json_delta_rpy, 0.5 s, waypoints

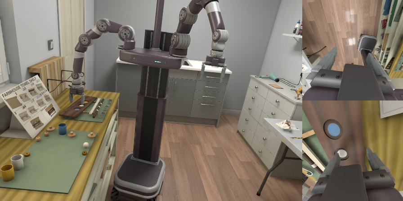R 135 -539 50, 0 0 -100, 12 -99 0, 84. L 338 415 455, 0 0 -100, 0 -100 0, 94. Base. Camera 1524 352 739, -91 -20 -37, -25 96 10

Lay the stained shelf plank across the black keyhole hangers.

{"right": {"position": {"x": 0.3, "y": -0.4, "z": -14.1}}, "left": {"position": {"x": 0.0, "y": -0.1, "z": 0.1}}}
